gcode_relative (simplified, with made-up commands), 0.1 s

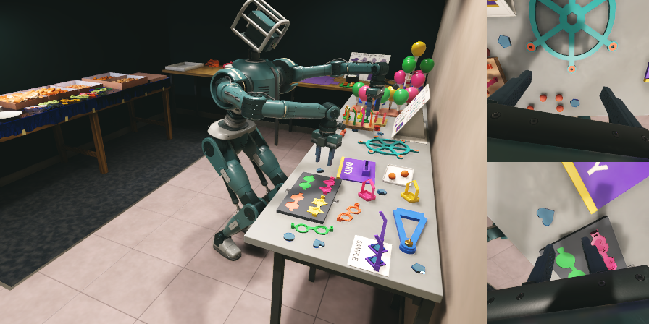R 504 -142 785, -1 0 -100, 100 -3 -1, 44. L 501 360 883, 0 0 -100, 0 -100 0, 110. Base. Camera 1036 -1296 1349, -58 70 -42, 77 64 1

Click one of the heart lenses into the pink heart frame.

T1 G91 G1 X-7.4 Y11.5 Z-4.2 A0.0 B0.0 C4.8 S43.9
